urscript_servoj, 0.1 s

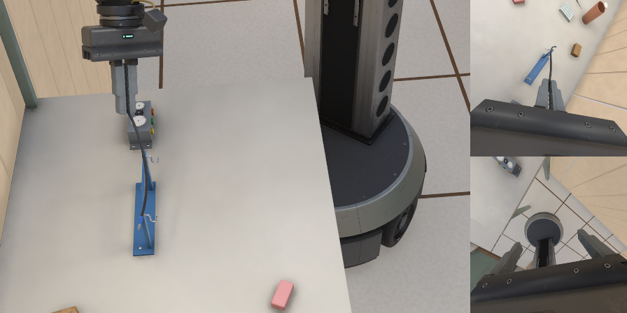R joints 125 26 -82 133 -84 39 -159, 357 -151 288, 0 0 -100, 0 -100 0, 110. L joints 116 -15 -131 60 -71 13 49, 692 57 202, 47 30 -83, 84 -45 31, 4. Torso joints 666. Camera 1246 728 1031, -51 -43 -75, -59 81 -6
servoj([2.1820, 0.4520, -1.4359, 2.3159, -1.4598, 0.6722, -2.7709]) # right
rq_move(0) # right
servoj([2.0316, -0.2545, -2.2783, 1.0559, -1.2309, 0.2204, 0.8571]) # left
rq_move(245) # left
set_torso([0.666])

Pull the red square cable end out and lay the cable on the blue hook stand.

servoj([2.0307, -0.2567, -2.2797, 1.0522, -1.2315, 0.2220, 0.8561]) # left
rq_move(255) # left
